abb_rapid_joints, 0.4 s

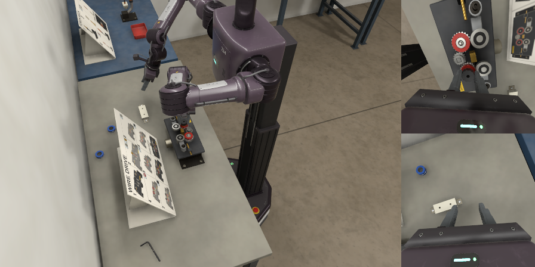R joints 93 88 -123 127 -44 -36 -50, 402 -354 120, 43 -11 -90, -25 -97 0, 51. L joints 92 -2 -115 110 -65 -6 91, 283 -52 106, -1 -1 -100, 95 -32 0, 28. Torso joints 886. Base. Camera 538 904 1224, -21 -60 -77, -94 34 0
T_ROB_R: MoveAbsJ [92.7,87.6,-122.8,126.8,-44.4,-36.2,-49.7], vmax, fine, tool0;
T_ROB_R: g_MoveTo 50.5;
T_ROB_L: MoveAbsJ [92.4,-2.0,-115.0,109.6,-64.9,-5.9,91.4], vmax, fine, tool0;
T_ROB_L: g_MoveTo 28.3;
Set_torso [885.5];
Set_base [0.0,0.0,0.0];

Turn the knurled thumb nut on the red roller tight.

T_ROB_R: MoveAbsJ [94.4,87.5,-124.5,126.8,-44.3,-36.2,-49.6], vmax, fine, tool0;
T_ROB_L: MoveAbsJ [99.0,-5.6,-120.2,110.6,-57.5,-2.1,43.1], vmax, fine, tool0;
T_ROB_L: g_MoveTo 0.3;
Set_base [0.1,0.0,0.0];
